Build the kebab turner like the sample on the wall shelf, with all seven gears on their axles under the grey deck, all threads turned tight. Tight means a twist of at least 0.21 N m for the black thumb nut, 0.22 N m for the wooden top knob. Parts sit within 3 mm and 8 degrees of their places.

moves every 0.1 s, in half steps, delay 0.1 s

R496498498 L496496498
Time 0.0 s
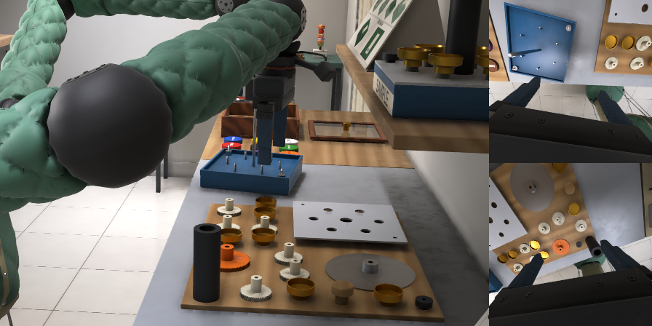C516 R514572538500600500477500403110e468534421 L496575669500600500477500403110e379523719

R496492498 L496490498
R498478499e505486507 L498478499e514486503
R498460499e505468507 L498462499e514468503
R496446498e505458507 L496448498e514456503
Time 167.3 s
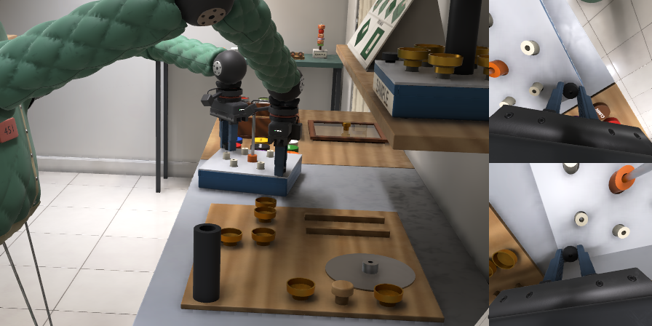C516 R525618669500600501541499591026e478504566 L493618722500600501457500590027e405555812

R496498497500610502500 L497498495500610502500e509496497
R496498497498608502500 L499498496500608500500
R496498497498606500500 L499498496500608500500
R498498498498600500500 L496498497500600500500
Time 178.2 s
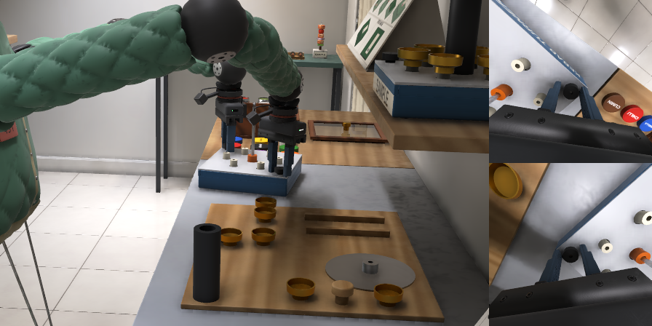C516 R525619669499600500427500569036e486522556 L493619722500600500471500596037e405555812

hold
hold
hold
R498502500500512500500
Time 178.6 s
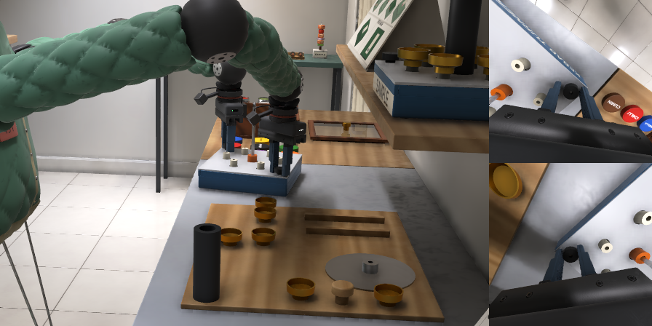C516 R525619669499600500427499568027e486522555 L493619722500600500471500596037e405555812

R498502500500534500500e499496520
R498502500500552500500
R496502497500558500500
R494502497500560502500
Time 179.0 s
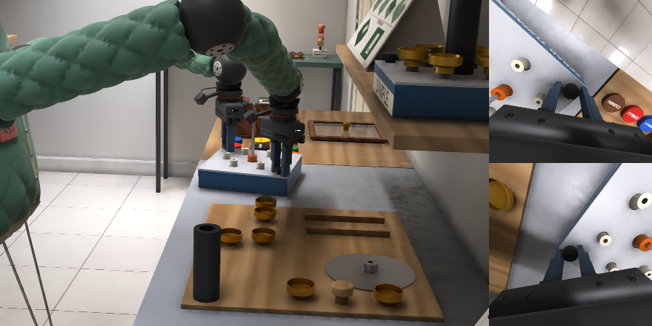C516 R526619669500600500450500587026e485518558 L493619722500600500471500596036e405555812

R494502497500558502500
R496502497500562502500
R496502497502564500500
R496502497502550500500
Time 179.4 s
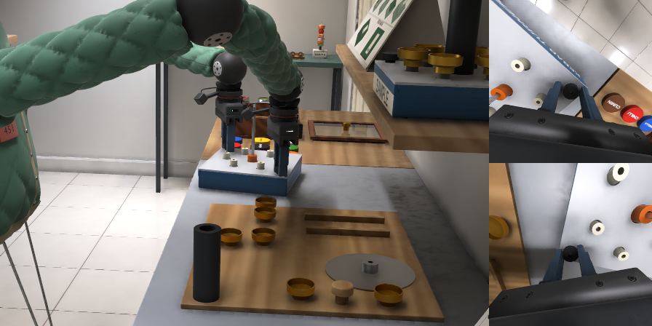C516 R526619669500600500487500599027e483514559 L493619722500600500471500596036e405555812

R494502497500528502500
R494502497500512502500e503506517
hold
hold
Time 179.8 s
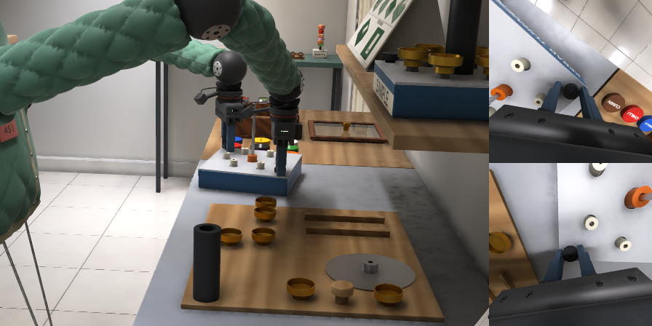C516 R526619669500600501498499600027e482513560 L493619722500600500471500596036e405555812

R496502497500504500510
R496502497500504500509
hold
hold
hold
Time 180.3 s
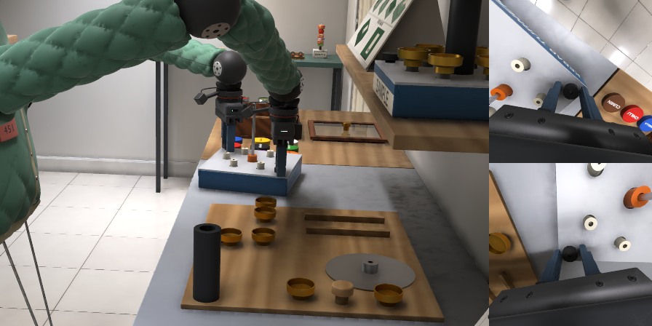C516 R526619670500600500498500600035e482512561 L493619722500600500471500596036e405555812

hold
R495484495500502502527 L498482498500498500500
R495466495500500502500 L498466498500496500500
R497452495500490500500 L496460499500490502500
R496450489500480500500 L494462501499480506500
